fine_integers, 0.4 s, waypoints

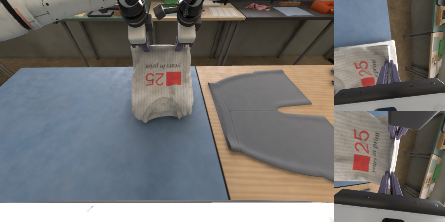R 686 -48 219, 58 7 -81, 81 3 58, 7. L 681 85 220, 58 -3 -81, 81 3 58, 7. Base. Head 0 53. Camera 144 0 485, 61 0 -80, 0 -100 0
68648,-4816,21929,18399,19346,6646,735,68125,8537,21957,18374,18710,5631,716,0,0,0,-10,9195

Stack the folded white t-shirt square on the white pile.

76873,-4439,14506,17760,18707,7508,774,76367,8904,14583,17779,18043,6449,693,-1,-1,-1,-10,9191
